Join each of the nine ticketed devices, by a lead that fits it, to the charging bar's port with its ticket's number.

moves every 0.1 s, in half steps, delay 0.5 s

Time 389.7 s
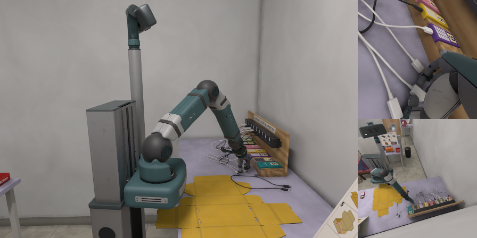C512 R589649574500600499572500569011t518528606i518565607m506544568e530527514

R500500500t500503498i501495498m500500498
Rt501508495i502491495m500500497
Rt501511495i502490495m500500497
Rm500500497
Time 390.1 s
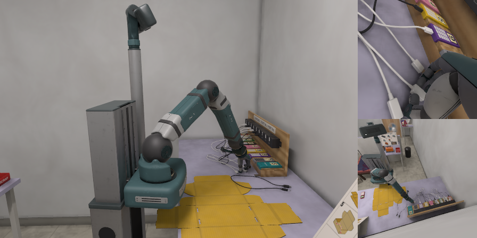C512 R589649574500600499572500569006t518532606i518562607m506544574e530527514

Rt501511495i502489495m500500497
Rm500500497
Ri502488494m500500497
hold
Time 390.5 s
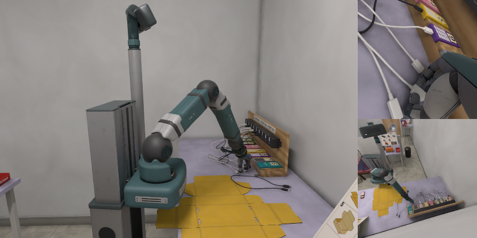C512 R589649574500600499572500569005t518532606i518561607m506544572e530527514

Rt501511495m500500497
hold
Rm500500497
hold
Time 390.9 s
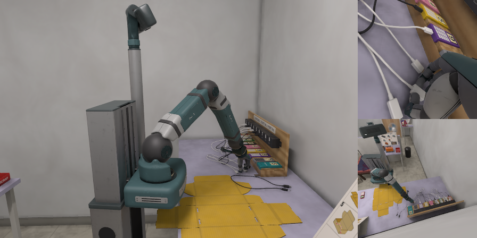C512 R589649574500600499572500569004t518533606i519561608m506544568e530527514

hold
R501502498493486491500m500501499
R503502497486470481500
R505502498482460475500
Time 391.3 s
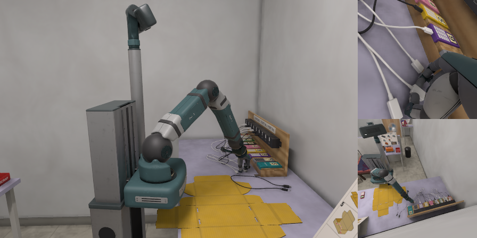C512 R589649574500600499572500569005t518533606i519560608m506544565e530527514

R506502496480454470500
R506502496480450464500
R506502496482452460500
R506504496483454458500
R506504496487456453500
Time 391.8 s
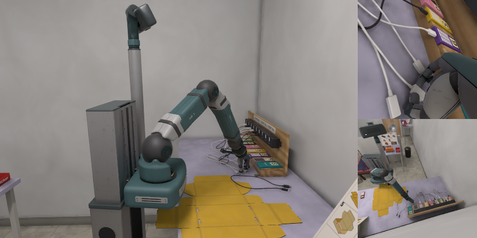C512 R589649574507600495564499576005t518533606i519560608m506545563e530527514

R504504495490460451500
R502504496493466448500
R501504498496472453500
R501504498499480461500
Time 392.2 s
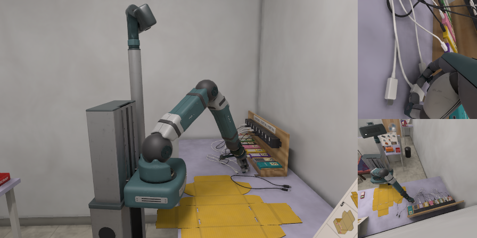C512 R591648573535593488534499594005t518533606i519560608m506545563e529527514

R501504498499490476500
R501504498499496491500
hold
hold
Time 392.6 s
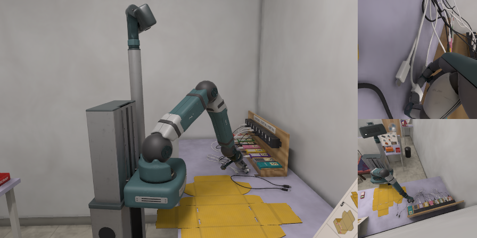C512 R593647573568574497506500600005t518533606i519560608m506545563e529529516

Rt501506497i501494497
Rt501500500i500499500
R501502498499502502500t500498500i500502500
R501504498500502506500
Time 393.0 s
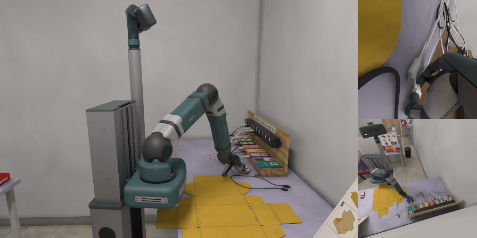C512 R594647573580560503496500600005t518533606i519560608m506545563e530531517

R502504501500502506500i500501500
hold
hold
R500502500i499500500m500499511
Rt500508497i500494497m500499510
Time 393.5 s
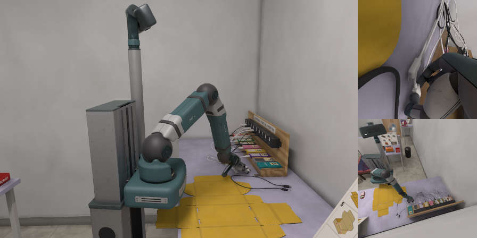C512 R594647573580560503496501600006t518532606i519561608m506545563e530531517

Rt502515493i502487493m500500505
Rt503519490i504483490m500500497
Rt502517492i503485492m500500497
Rt503518490i504483490m500500497
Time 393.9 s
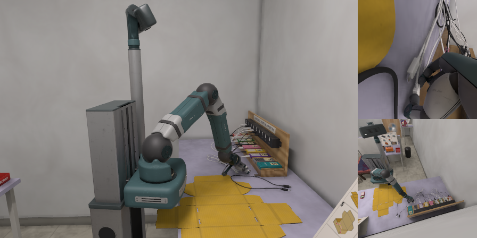C512 R594647573578563502498501600007t518531606i519561607m506545563e530531517

R500498500m500500497
R500480500t503519489i504482489m500500497
R502458501m500500497
R503432508
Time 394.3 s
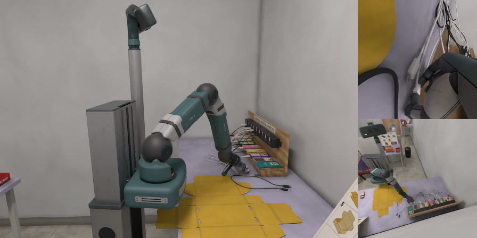C512 R594647573578563502497501600005t517532606i518561607m506544570e530531517

R508418518t501520488m500501498
R513414538502498501500
R517414554502496501500
R517414563502496501500
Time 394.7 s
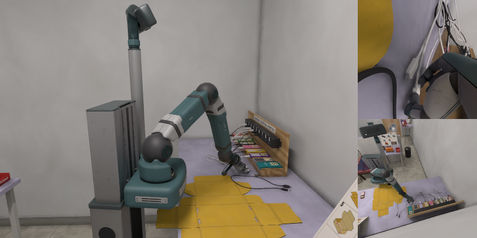C512 R594646573578563501497501600005t518533606i518560607m506544566e529530516

R518414566502496501500
R516414565502496501500
R517418565502496501500
R528434557502498501500
